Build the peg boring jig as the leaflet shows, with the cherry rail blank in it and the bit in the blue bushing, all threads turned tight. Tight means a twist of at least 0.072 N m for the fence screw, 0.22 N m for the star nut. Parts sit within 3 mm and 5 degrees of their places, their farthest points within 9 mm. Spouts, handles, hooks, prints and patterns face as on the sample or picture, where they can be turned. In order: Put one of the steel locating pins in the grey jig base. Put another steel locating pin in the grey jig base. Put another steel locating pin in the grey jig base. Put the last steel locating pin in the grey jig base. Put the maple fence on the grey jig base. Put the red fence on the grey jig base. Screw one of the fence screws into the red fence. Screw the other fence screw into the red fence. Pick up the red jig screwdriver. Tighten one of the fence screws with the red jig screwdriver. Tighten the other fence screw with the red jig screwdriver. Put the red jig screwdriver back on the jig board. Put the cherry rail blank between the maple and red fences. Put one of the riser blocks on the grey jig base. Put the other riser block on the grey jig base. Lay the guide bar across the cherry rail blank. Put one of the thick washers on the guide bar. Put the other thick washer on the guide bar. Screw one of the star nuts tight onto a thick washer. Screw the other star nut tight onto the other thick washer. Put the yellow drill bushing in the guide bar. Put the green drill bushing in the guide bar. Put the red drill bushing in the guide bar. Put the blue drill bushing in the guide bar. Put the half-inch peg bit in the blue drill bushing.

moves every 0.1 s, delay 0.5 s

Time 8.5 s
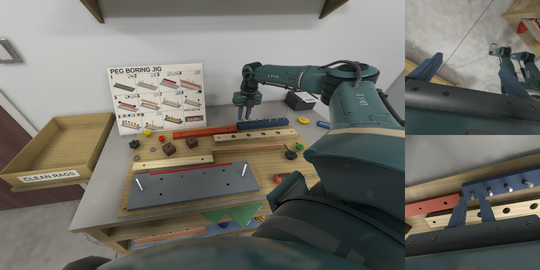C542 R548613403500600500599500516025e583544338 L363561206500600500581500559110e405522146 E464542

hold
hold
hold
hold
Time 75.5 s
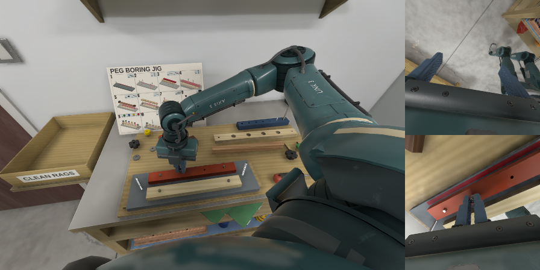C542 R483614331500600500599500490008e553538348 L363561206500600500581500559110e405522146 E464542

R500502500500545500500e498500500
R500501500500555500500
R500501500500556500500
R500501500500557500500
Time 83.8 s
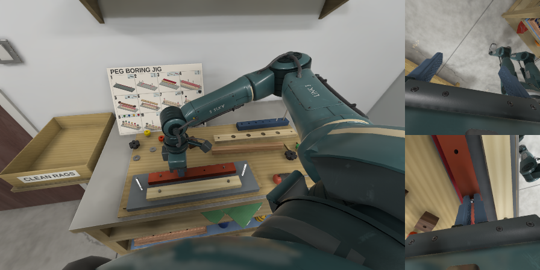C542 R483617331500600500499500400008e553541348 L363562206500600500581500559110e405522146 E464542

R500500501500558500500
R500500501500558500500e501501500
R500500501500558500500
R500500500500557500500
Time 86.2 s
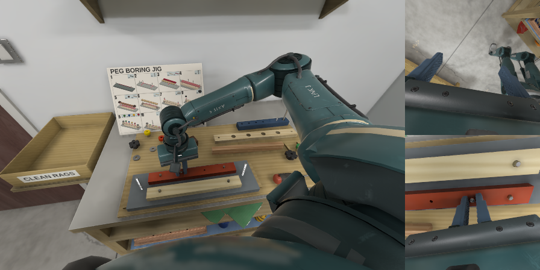C542 R483617331499600500409500459015e553541348 L363561206500600500581500559110e405522146 E464542

R500500500500443500500
R500500500500443500500e499496500
R500500500500442500500
R500500500500442500500
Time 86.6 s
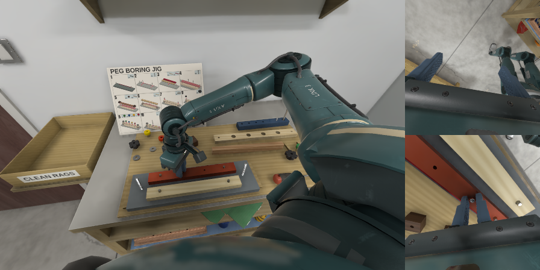C542 R483617331500600500469500405015e553541348 L363561206500600500581500559110e405522146 E464542

R500500500500443500500
R500500500500443500500
R500500500500443500500e500496500
R500500500500443500500
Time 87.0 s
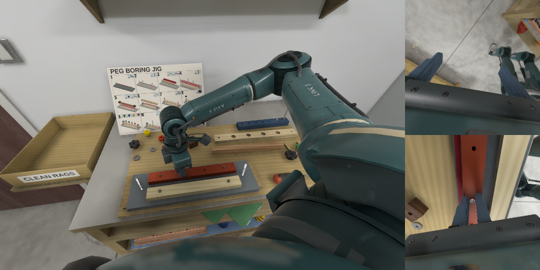C542 R483617331500600501549501413015e553540348 L363561206500600500581500559110e405522146 E464542

R500500500500442500500
R500500500500442499500
R500500500500443499500
R500500500500443500500e499495500
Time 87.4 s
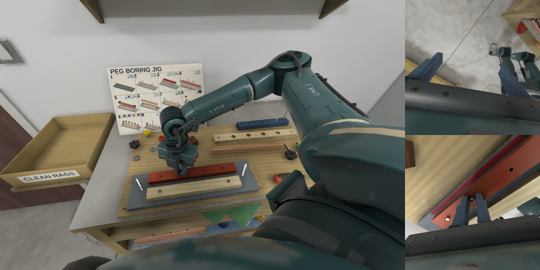C542 R483617331499600501598501478015e553540348 L363561206500600500581500559110e405522146 E464542

R500500500500443500500
R500500500500443500500
R500501500500446500500
R500500500500466500500
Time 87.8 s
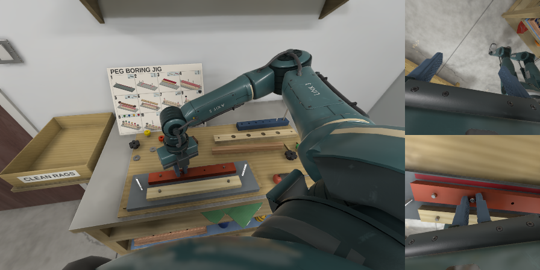C542 R483617331500600501582500558015e553539348 L363562206500600500581500559110e405522146 E464542

R500500500500487500500
hold
R500500500500500500485
hold
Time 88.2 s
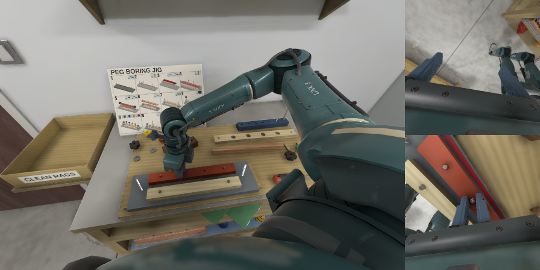C542 R483618331499600501513500599015e552539348 L363562206500600500581500559110e405522146 E464542

hold
hold
hold
hold
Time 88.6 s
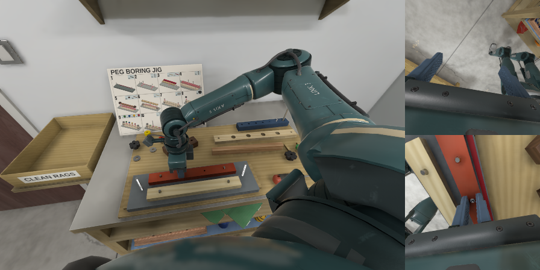C542 R483618331499600500492499600015e553539348 L363562206500600500581500559110e405522146 E464542

R500500500500523500500
R500500500500546500500e500499500
R500500500500556500500
R500500500500557500500
R500500500500558500500
R500500500500558500500e500500500
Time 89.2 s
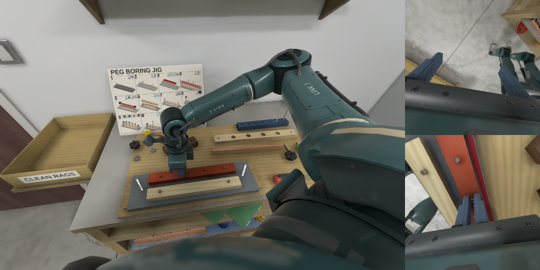C542 R483618331499600501492499600008e553539348 L363562206500600500581500559110e405522146 E464542

R500500500500557500500
R500500500500557500500
R500500500500557500500e500500500
R500500500500557500500
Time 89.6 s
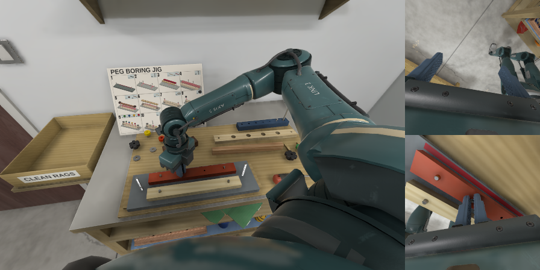C542 R483617331499600501561500579008e553539348 L363562206500600500581500559110e405522146 E464542

R500500500500557500500
R500500500500558500500
R500500500500558500500e500499500
R500500500500558500500
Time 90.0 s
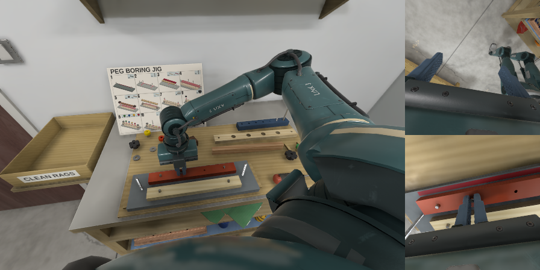C542 R483617331500600500600500508008e553540348 L363561206500600500581500559110e405522146 E464542

R500500500500557500500
R500500500500557500500
R500500500500557500500e500499500
R500500500500558500500
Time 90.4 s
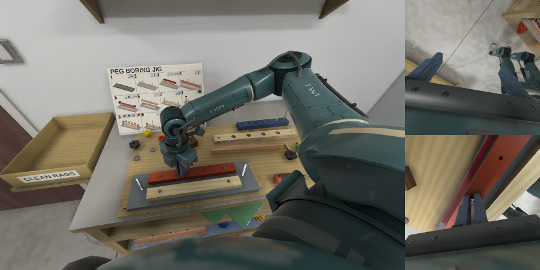C542 R483617331500600500573501432008e553540348 L363562206500600500581500559110e405522146 E464542

R500500500500558500500
R500500500500557500500
R500500500500557500500e500501500
R500500500500557500500
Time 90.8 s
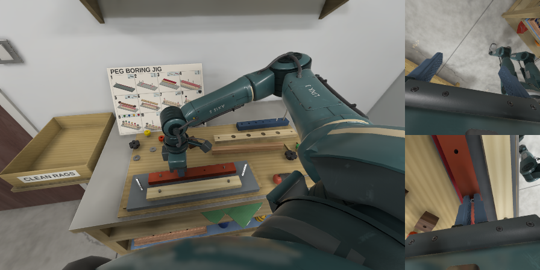C542 R483617331500600500499500400008e553541348 L363562206500600500581500559110e405522146 E464542

R500500500500558500500
R500500500500558500500e501502500
R500500500500557500500
R500500500500557500500
